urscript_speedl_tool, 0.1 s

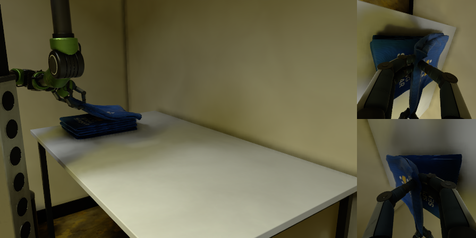R -464 308 1539, 52 77 37, -62 64 -45, 1, tips 0 -7 143, 12 10 146, -12 11 146. L -584 308 1711, 52 77 37, 63 -64 45, 1, tips 0 10 143, 12 -8 145, -12 -8 145. Base. Camera 475, 0 24 97, 100 1 0

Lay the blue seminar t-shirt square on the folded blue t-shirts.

speedl(in_tool([-0.004, 0.049, 0.002, 0.05, -0.01, 0.00]), a=5) # right
rq_move(254) # right
set_thumb([0.000, 0.000, 0.000]) # right
set_index([0.000, 0.000, 0.000]) # right
set_middle([0.000, 0.000, 0.000]) # right
speedl(in_tool([-0.003, -0.048, -0.001, -0.03, 0.01, 0.01]), a=5) # left
rq_move(255) # left
set_thumb([0.000, 0.000, 0.000]) # left
set_index([0.000, 0.000, 0.000]) # left
set_middle([0.000, 0.000, 0.000]) # left
set_base([0.000, 0.000, 0.00])
